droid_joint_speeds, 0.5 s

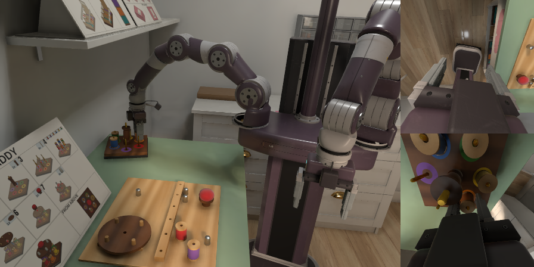R joints 95 47 24 65 0 43 -50, 21 -680 834, 0 -1 -100, -71 -71 1, 39. L joints -21 16 23 100 0 41 21, 410 55 955, 0 0 -100, 0 -100 0, 94. Torso joints 683. Base. Camera 1037 -24 1377, -86 -31 -41, -36 93 4

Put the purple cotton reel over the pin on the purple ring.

[0.00, -0.10, -0.02, 0.05, 0.00, 0.07, 0.00, 0.57, 0.00, 0.00, 0.00, 0.00, 0.00, 0.00, 0.00, 0.00, 0.000, 0.000, 0.000, 0.000]
